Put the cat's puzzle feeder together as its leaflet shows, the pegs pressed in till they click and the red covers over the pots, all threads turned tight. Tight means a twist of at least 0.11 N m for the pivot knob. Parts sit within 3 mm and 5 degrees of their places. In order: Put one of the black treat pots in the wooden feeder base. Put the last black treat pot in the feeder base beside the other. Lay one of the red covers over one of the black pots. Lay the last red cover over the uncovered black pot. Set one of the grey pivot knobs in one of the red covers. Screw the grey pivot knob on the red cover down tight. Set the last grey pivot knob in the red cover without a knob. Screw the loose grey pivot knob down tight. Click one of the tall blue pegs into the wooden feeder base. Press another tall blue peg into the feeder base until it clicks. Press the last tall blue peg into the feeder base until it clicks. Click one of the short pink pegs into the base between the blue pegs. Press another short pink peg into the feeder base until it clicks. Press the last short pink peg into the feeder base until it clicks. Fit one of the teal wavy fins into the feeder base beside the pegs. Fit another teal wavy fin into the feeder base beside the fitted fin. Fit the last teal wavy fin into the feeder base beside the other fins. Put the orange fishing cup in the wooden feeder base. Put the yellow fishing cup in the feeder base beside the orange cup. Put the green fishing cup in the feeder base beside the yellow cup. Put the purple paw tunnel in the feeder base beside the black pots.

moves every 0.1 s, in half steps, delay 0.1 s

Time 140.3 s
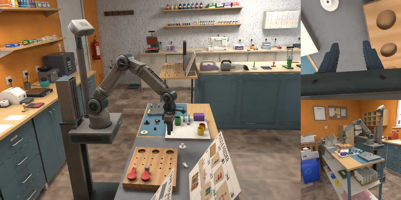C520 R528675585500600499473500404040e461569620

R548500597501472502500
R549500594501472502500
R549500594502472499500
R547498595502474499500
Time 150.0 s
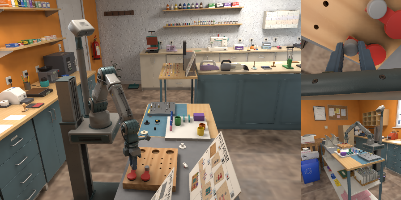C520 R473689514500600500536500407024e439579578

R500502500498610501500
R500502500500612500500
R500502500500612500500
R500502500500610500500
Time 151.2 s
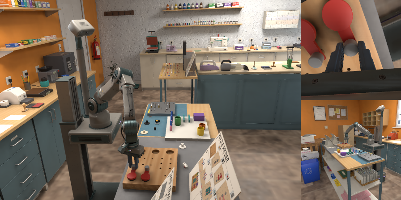C520 R473689514500600500416500554024e460585589

R497504500500610503500e536524517
R497504500501596502511
R497504500500520500500
R497502500500436500500
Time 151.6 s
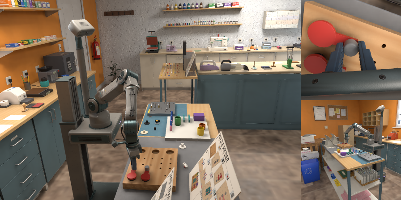C520 R473689514500600500479500598034e466589591

R498498501500398500500
R501498502500390500500
R500500500500390500500
R499498498500392500500
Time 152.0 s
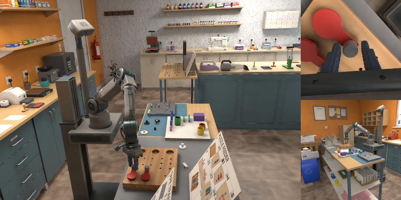C520 R473689514500600500420500559035e459585588

R500498500500392500500e474488487
R501498502502390499500
R501500502502390499500
R499500498500392500500
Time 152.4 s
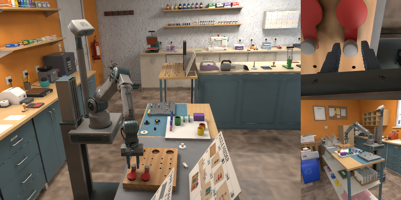C520 R473689514500600500402500481035e453582585

R500498500500392500500
R500500500500392500500
R499500498500392500500
R500498500500390500500
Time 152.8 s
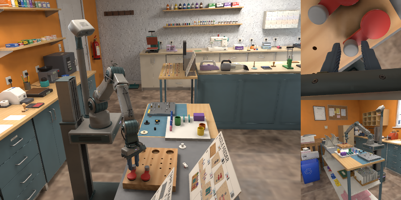C520 R473689514500600500438500421035e448581583

R503498500500390500500
R500500500502392499500
R500500500502392499500
R500498500500392500500
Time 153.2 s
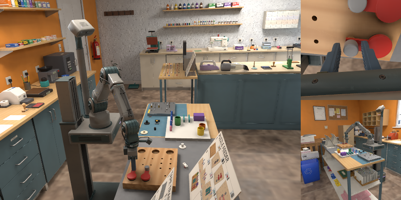C520 R473689514500600500526500403035e439580578

R500498500500392500500
R500500500500406500483
R500502500500484500500
R500502500500566500500
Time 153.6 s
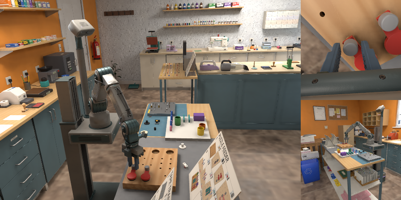C520 R473689514500600500582500442035e434580576

R501500502500604500500
R500498500500610500500
R500500500500612500500e540502522
R500500500498612501500
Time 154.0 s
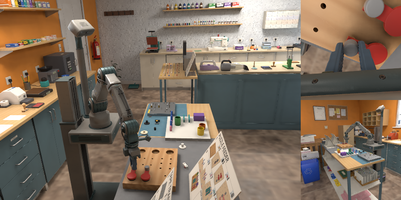C520 R473689514501600500520500402024e441580580

R500500500498610501500
R500500500500610500490
R500500500500610500500
R500500500500610500500
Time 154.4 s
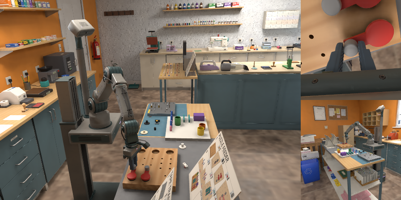C520 R473689514500600500449500414024e447580582

R500500500498612501500
R500500500500612503500
R500500500500610500500
R498500501500610500500
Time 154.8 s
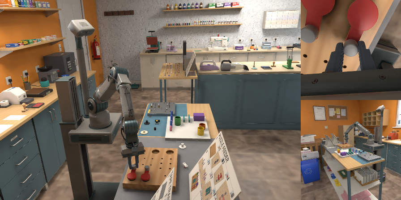C520 R473689514500600500402500481024e454583586

R497500500500610503500
R497500500500610503500
R497500500498612501500
R497500500498612501500
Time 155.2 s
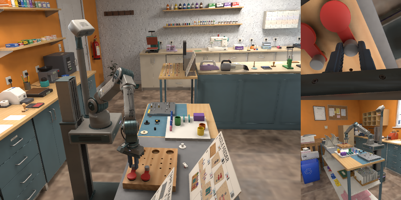C520 R473689514501600500426500568024e462586590

R498500501500610503500
R498500501501602502500
R498500501500564500500
R498500501500524500500
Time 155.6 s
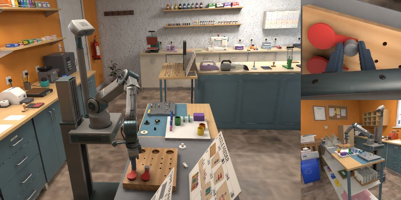C520 R473689514501600500494500600024e468590592

R498500501501504502500
hold
hold
R497500500500452500511
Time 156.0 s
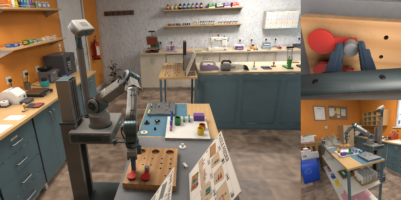C520 R473689514500600500499500600024e468590592

R497500500500406500500
R498500501500390500500e476484489
R501500502500388500500
R501500502500388500500
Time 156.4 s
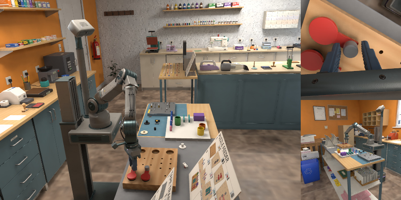C520 R473689514500600500447500585035e464587591

R499498498502390499500
R499498498502390499500
R502498499500390500500
R501500502500390500500
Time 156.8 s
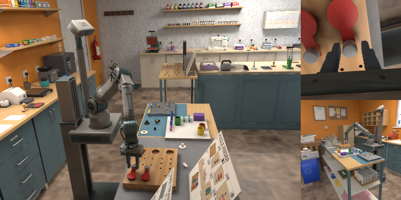C520 R473689514500600500400500506035e455583586

R500500500500388500500
R500498500500388500500
R500498500500390500500
R500500500500390500500
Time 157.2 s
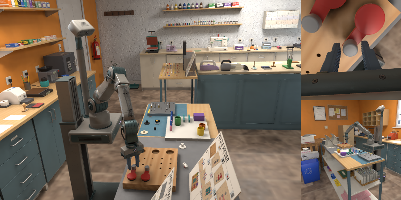C520 R473689514500600500429500430035e448581583

R500500500500390500500
R500500500500390500500
R500500500501390502500
R500500500501390502500
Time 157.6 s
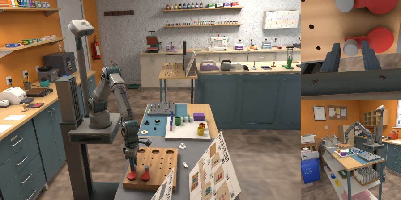C520 R473689514500600500494500400035e442580580

R500500500502390499500
R500498500502390499500
R500498500500404500483
R500500500500482500500
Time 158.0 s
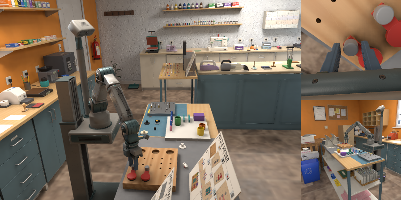C520 R473689514500600500576500435035e434580576

R500502500500566500500e526498513
R500502500500604500500
R500502500500612500500
R500502500500612500490
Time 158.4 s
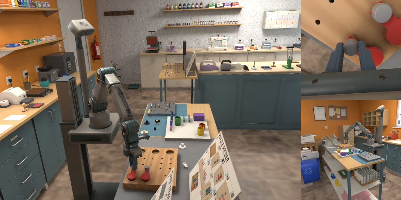C520 R473689514500600500540500408024e440579579

R500502500498610501500
R500502500498610501500
R500502500500612500500
R500502500498612501500
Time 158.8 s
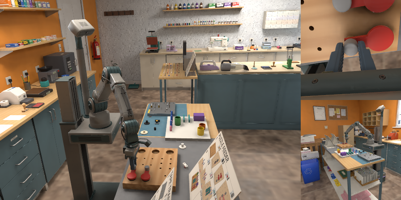C520 R473689514500600500458500409024e447580582

R500502500498610501500
R500502500500610500500
R500502500500612500500
R499502498500612503500
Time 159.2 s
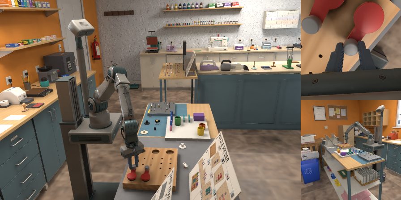C520 R473689514501600500408501460024e452581585

R499502498500610503500
R499502498498610501500
R497504500498612501500
R497504500500612503500
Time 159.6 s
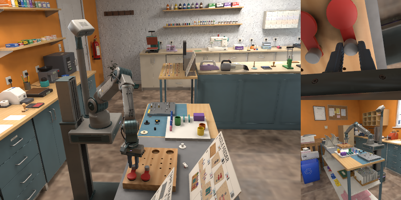C520 R473689514500600500409500542024e459584588

R497504500501610502500e536526517
R497504500500610500500
R497504500500596503511
R497504500500518503500
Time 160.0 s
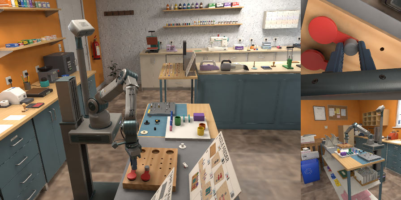C520 R473689514501600500479500598029e467590592

R500502500500434500500
R498498501502396499500
R498498501500390500500
R500498500500390500500
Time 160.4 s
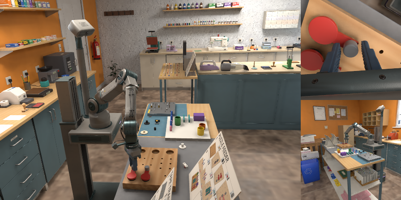C520 R473689514500600500438500578035e462586590

R500498500502388499500
R502500499502388499500
R500500500500390500500
R500498500500390500500
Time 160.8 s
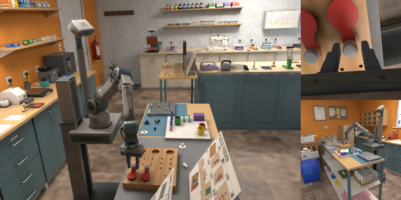C520 R473689514500600500400500506035e455583586

R500498500500390500500
R500500500502390499500
R500500500502388499500
R500498500500388500500e474492487
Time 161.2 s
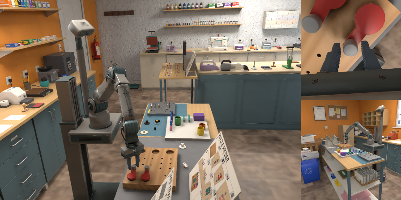C520 R473689514500600500428500430035e448581583

R500498500500390500500
R501500502500390500500
R499500498500394500500
R500500500500420500500
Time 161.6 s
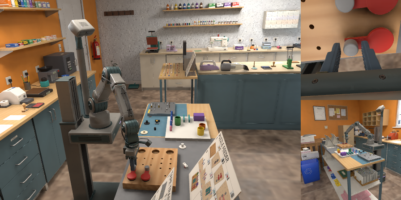C520 R473689514500600500504500400035e442580580

R500500500500448500500
R500500500500462500500
R500500500502464499500
R500500500500464500500
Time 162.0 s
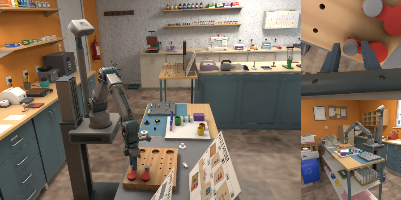C520 R473689514500600500543500410035e438580578

R500500500500460500500
R500500500500434500500
R500500500500414500500
R500500500500438500500
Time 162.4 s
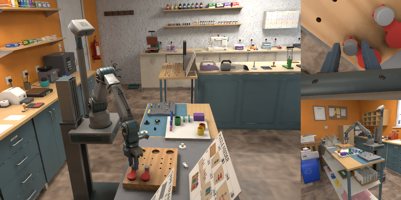C520 R473689514500600500571500429035e436580577

hold
hold
hold
R500500500500546500483
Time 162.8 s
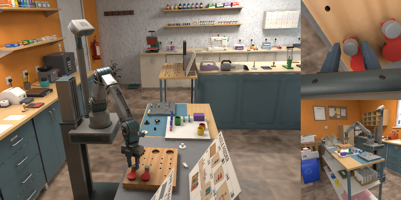C520 R473689514500600500587500451035e434580575

R500500500500592500500
R501500502500610500500
R501500502500612500500
R501500502500612500500
